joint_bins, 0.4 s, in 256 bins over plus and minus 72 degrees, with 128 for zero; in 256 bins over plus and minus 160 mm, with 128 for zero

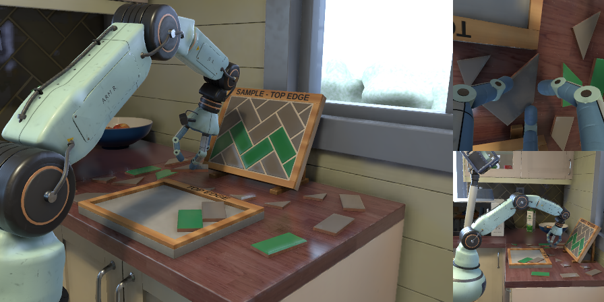R joints -18 39 63 15 78 -55, 515 254 71, -24 24 -94, 38 92 14, 39, tips 0 -30 146, 19 11 144, -23 18 146. Torso joints 232. Base. Camera -251 -601 359, 71 67 -22, 68 -73 1

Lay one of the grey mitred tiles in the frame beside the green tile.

130 108 164 116 125 82 43 128 128 128 128 128 128 128 128 128 128 128 128 128
